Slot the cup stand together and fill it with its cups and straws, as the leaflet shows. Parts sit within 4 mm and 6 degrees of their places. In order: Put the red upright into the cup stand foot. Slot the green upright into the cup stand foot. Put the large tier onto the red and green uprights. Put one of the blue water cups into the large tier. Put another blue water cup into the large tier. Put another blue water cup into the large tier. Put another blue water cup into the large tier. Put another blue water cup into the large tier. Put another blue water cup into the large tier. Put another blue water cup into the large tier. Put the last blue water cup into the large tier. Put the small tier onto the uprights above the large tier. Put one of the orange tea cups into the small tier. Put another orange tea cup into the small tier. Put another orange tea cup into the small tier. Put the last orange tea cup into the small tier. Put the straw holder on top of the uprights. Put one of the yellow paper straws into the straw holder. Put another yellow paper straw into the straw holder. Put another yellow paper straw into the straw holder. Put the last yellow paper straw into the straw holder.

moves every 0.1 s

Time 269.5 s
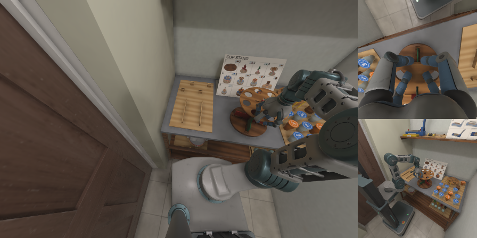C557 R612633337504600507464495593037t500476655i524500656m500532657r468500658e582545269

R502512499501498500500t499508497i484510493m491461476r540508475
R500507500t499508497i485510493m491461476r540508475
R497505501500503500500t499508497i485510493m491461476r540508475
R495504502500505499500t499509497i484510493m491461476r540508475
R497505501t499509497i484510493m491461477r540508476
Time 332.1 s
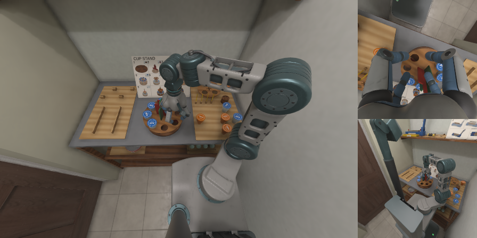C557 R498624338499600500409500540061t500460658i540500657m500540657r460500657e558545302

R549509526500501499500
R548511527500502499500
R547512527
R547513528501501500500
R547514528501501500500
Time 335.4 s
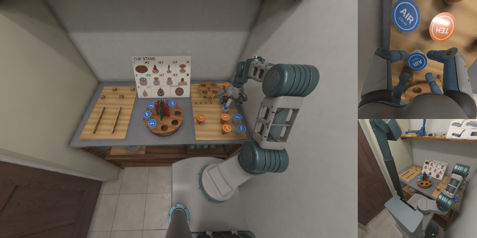C557 R585657385500600500412500547072t500454658i545500657m500545657r454500657e581558321

R500519500
R500517500
R500513500
R500508499
hold
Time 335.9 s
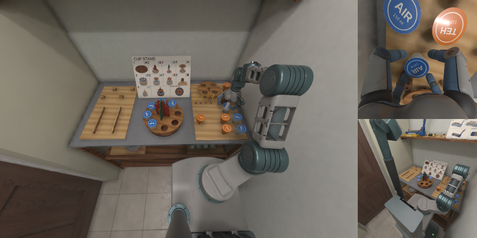C557 R585664385500600500412500547075t500453658i547500657m500547657r453500657e581560324

R500500500
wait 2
Rt500513500i488500500m500488500r512500500
hold
Rt500513500i488500500m500488500r512500500
Rt500508500i488500500m500488500r512500500
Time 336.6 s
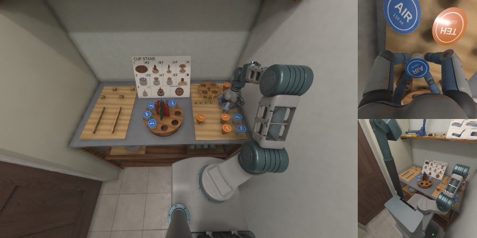C557 R585664385500600500412500547050t500466658i535500658m500535657r465500658e581560324

Rt500506500i495500500m500495500r505500500
Rt500503499i499500499m500498499r501500499
Rt500506497i494500497m500494497r506500497
Rm500493497r507500497
Rt500505498
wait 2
R500499500
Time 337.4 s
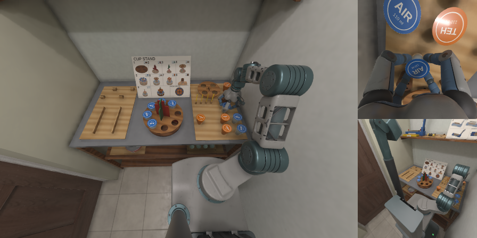C557 R585664385500600500412500547047t500468657i533500657m500534657r466500657e581560324

R500495500
R500489500
R496487500
R490489498
R478489496500499500500
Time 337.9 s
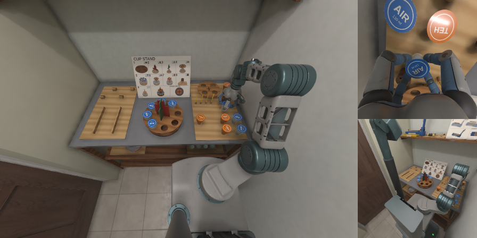C557 R582659385500600500412500547047t500468657i533500657m500534657r466500657e580558322

R465486493
R454484491500499500500
R449482490
R448482489499498501500e483493489
R447482489e484495490
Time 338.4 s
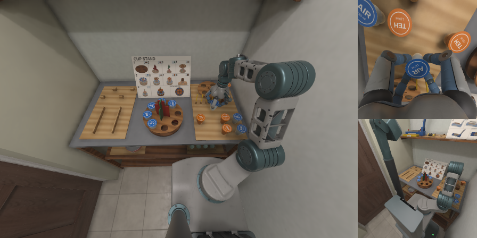C557 R558650380500600500411500545047t500468657i533500657m500534657r466500657e572553317

R448483489500498500500
R446484490500498500500
R446487489499498500500
R446489489499498501500
R446491489500497501500
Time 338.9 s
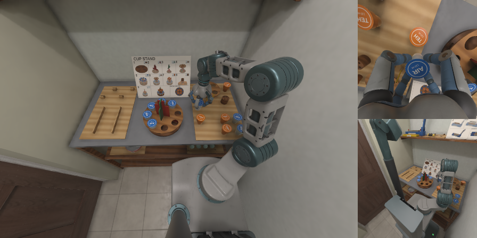C557 R530643374500600500409500542047t500468657i533500657m500534657r466500657e562551315

R445493489
R445496489500498500500
R445499489
R452503490
R462506492500499500500
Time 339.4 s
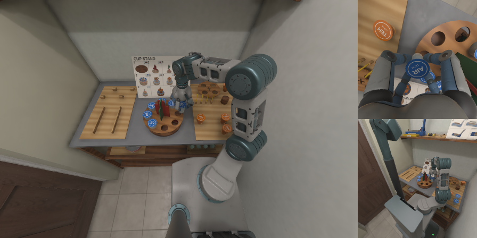C557 R503643368501600500408501540047t500468657i533500657m500534657r466500657e549551318

R477510496
R490517498
R498522499e496508505
R500523500
R500520500
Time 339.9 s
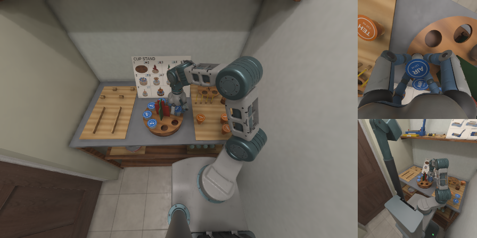C557 R498653367501600500408501539047t500468657i533500657m500534657r466500657e543555321

R500515500
R501509500
R501503500500500501500
R500501500
hold
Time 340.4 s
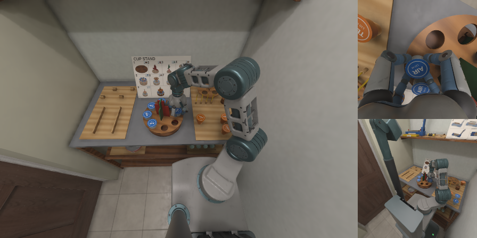C557 R499656367500600500408500539047t500468657i533500657m500534657r466500657e543556322

hold
R500499500t500503499i496501499m500495498r504501499
R500498500t500501500i499500500m500498500r501500500
Rt500499500i501500500m500501500r499500500
R500497500t500497500i503500500m500503500r497500500
R500494500t500495500i505500500m500505500r495500500
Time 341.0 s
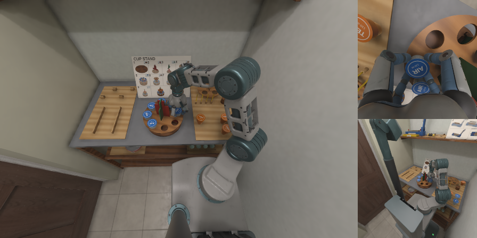C557 R499655367500600500408500539052t500465658i535500658m500537658r464500658e543556322

R500490500t500489500i510500500m500510500r490500500
R500484500t500489500i508500500m500510500
R501481500t500493500i504500500m500505500r495500500
R508487498t500499500i501500500m500500499r499500500
R518494495t500502500m500498500r501500500
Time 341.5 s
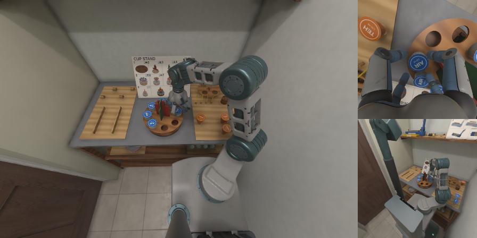C557 R501649367500600500408500539071t500455658i543500658m500545657r456500658e545553319

R534497491500501500500
R546496488500502500500
R553495485500504500500
R555495484500505500500
R556496483499506499500
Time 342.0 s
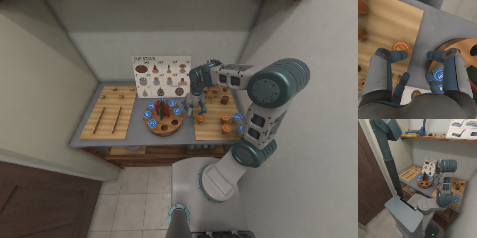C557 R526646360499600501411499545068t500456658i543500658m500544658r456500658e561548308

R556496483499506499500
R555496484500506499500
R555497484500507500500
R556498483499508500500
R556499483499507500500
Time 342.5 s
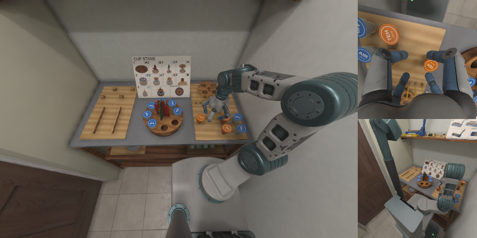C557 R555645352499600500417499556068t500456658i543500658m500544658r456500658e575546293

R556501484500507499500
R556502484500507499500
R555504484499507499500
R555507484499506499500
R554510485500505499500
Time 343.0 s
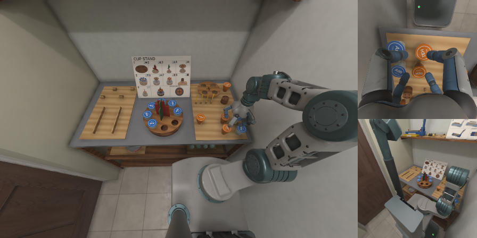C557 R584647343500600500424500565068t500456658i543500658m500544658r456500658e582545282

R551512487500505500500
R540513490500504500500e512504499
R526512494
R512507496500501499500
hold
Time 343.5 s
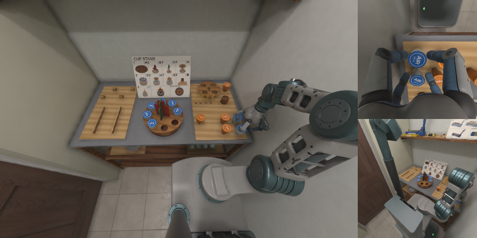C557 R599652340499600500427500568068t500456658i543500658m500544658r456500658e586546281

R500501500
hold
R500500500
hold
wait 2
R499508500t500496500i504500500m500504500r496500500
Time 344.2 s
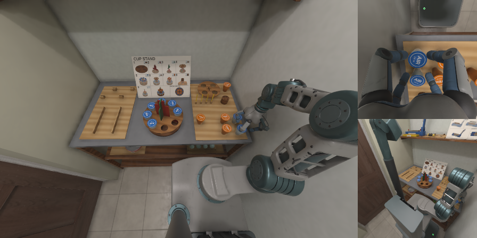C557 R599652340500600500427500568068t500456658i543500658m500544658r456500658e586546282

R499517500
R500521500
R500519500
R500516500
R499513500
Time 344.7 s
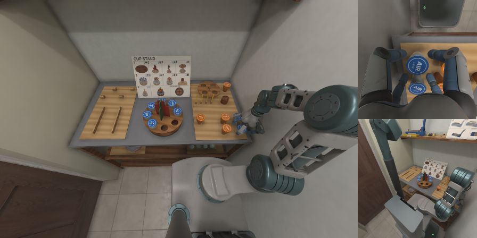C557 R599662340500600500427500568076t500453658i547500658m500547658r453500658e588548288

R500508500
hold
hold
hold
Rt500513500i488500500m500488500r512500500
hold
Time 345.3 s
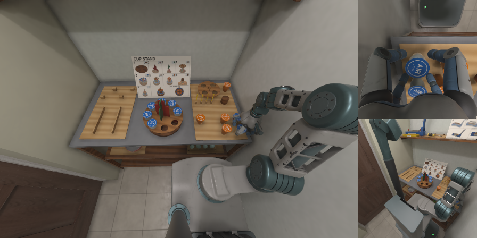C557 R599664340500600500427500568071t500455658i545500658m500546658r455500658e588548289

Rt500513500i487500500m500487500r512500500
Rt500508500i488500500m500487500r513500500
Rt500506500i494500500m500494500r506500500
Rt500502499i498500499m500498499r501500499
Rt500505498i493500497m500493497r506500497
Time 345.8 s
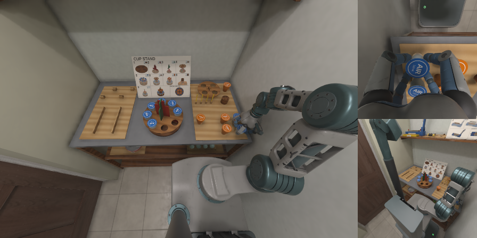C557 R599664340500600500427500568048t500467658i534500658m500535658r466500658e588548289

Rt500506498i492500497m500492497r507500497
Rt500506498m500492497
hold
Rt500505498
hold
R499493500
R499482500
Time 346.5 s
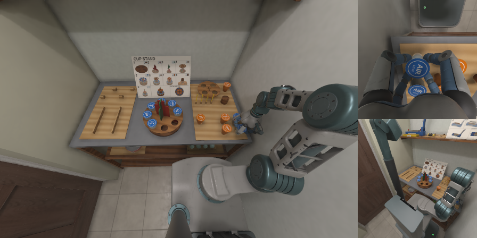C557 R599662339500600500427500568047t500468658i533500658m500534658r467500657e588548288

R493471500
R483463500
R470461500
R459465500
R451472500
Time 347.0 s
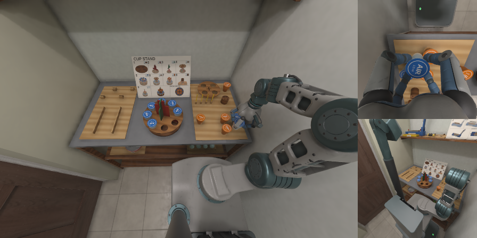C557 R585644340500600500427500568047t500468658i533500658m500534658r467500657e583545277

R446478500
R443483499
R442487499
R441491499
R441494500
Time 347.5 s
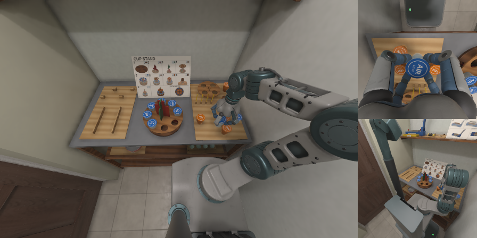C557 R556636339501600500427500568047t500468658i533500658m500534658r467500657e581545276

R441497499
R441498499
R440500500
R441501500
R441502500
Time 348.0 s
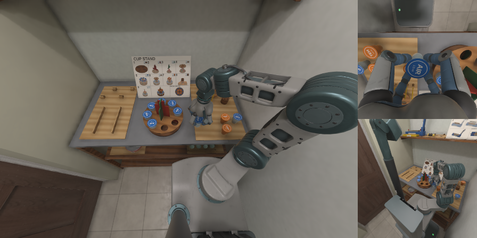C557 R525636338501600500427501568047t500468658i533500658m500534658r467500657e574545289

R441503500
R441505501e464505525
R442506501
R443507500
R442508503
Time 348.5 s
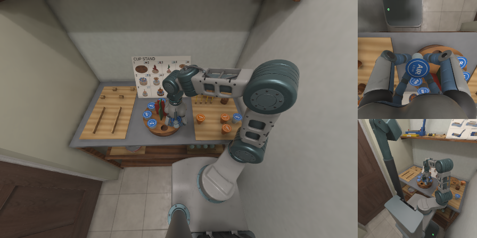C557 R494639338501600500427501568047t500468658i533500658m500534658r467500657e554547303

R447511504
R457512502
R472515502
R487519502
R497522501
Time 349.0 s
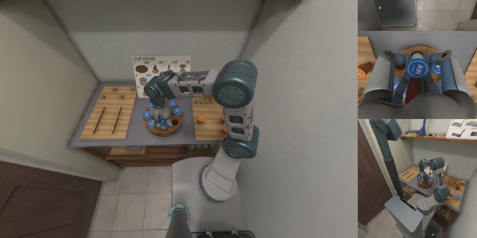C557 R478648339501600500427501568047t500468658i533500658m500534658r467500657e538552311

R501524500
R501521500
R501516500
R500509500
R500504500
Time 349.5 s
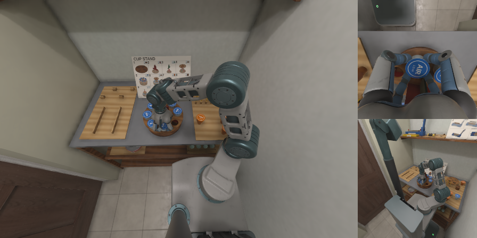C557 R478656339500600500427500568047t500468658i533500658m500534658r467500657e534554313

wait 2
Rt500504499i494500498m501494499r505500499
R500499500t500501500i498500500m500498500r502500500
R500498500t500499500i501500500m500501500r499500500
R500497500t500497500i503500500m500503500r497500500
R500494500t500495500i505500500m500505500r495500500
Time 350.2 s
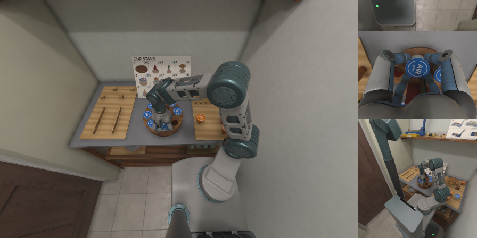C557 R478656339500600500427500568052t500465658i536500658m500536658r465500658e534554313

R500490500t500492499i507500499m500507499r493500499
R500484500t500493499m500506499r494500499
R502481499t500497499m500502499
R506480496i501500500r499500500
R512481491t500501500i499500500m500499500r501500500
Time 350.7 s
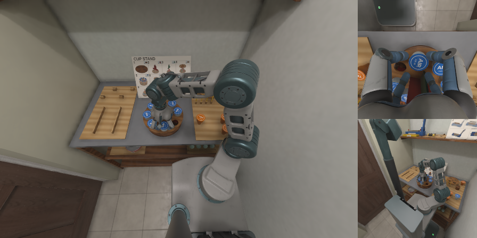C557 R480647338500600500427500568064t500458657i542500657m500542657r458500657e538551311

R526479488m500499500
R539477487
R550480490
R555486496
R558494503
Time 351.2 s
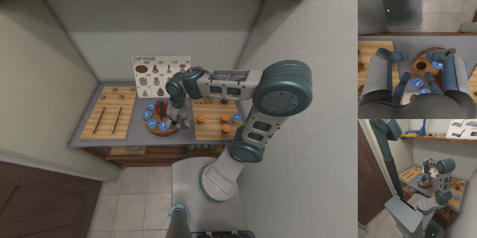C557 R503637334499600500427499568063t500459657i541500657m500541657r459500657e558546301

R558498507
R558502510
R557504512
R556506514
R556506515
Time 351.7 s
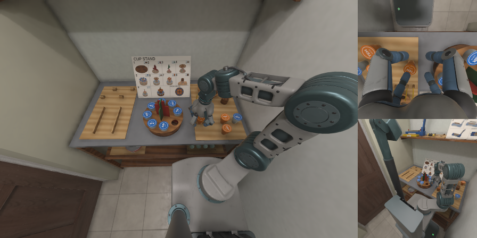C557 R532639341499600500427500568063t500459657i541500657m500541657r459500657e573545290

R555507516
R555508517
R555509518
R555509518
R555508518
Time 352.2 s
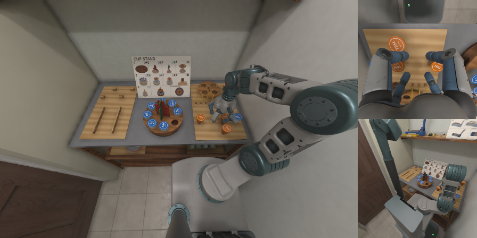C557 R561644350499600499427500568063t500459657i541500657m500541657r459500657e577545287

R555508518
R554509518e511506512
R554509518
R553510517
R550511516
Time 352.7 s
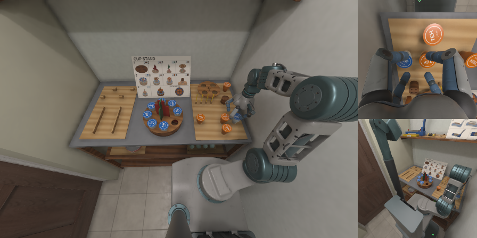C557 R589648359499600499427500568063t500459657i541500657m500541657r459500657e583548295

R538513512
R525513507
R511508504
hold
hold
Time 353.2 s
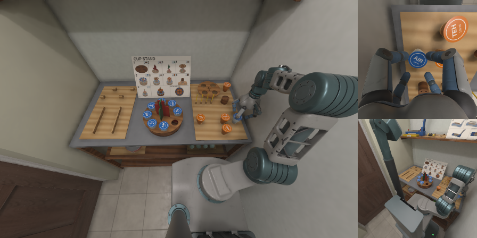C557 R599652361500600500427500568063t500459657i541500657m500541657r459500657e587550301

hold
hold
R499509500t500494500i507500500m500507500r493500500
R499517500
R499521500
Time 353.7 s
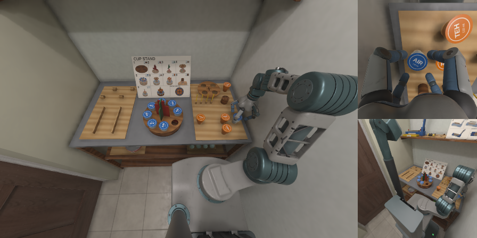C557 R598657362500600500427500568073t500454657i546500657m500546657r454500657e587551302

R499519500501500500500m500502500
R500516500
R500513500
R500508500
hold
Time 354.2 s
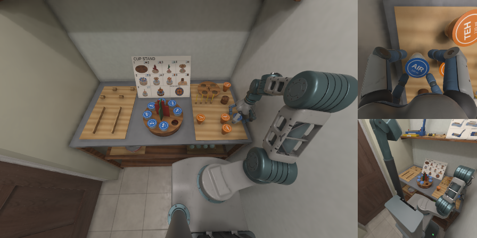C557 R598664362500600500427499568075t500453657i548500657m500547657r452500657e588553306

hold
Rt500505500i494500500m500494500r505500500
Rt500511500i488500500m500488500r511500500
Rt500511500i488500500m500488500r511500500
Rt500511500i488500500m500488500r511500500
Rt500511500i489500500m500489500r511500500
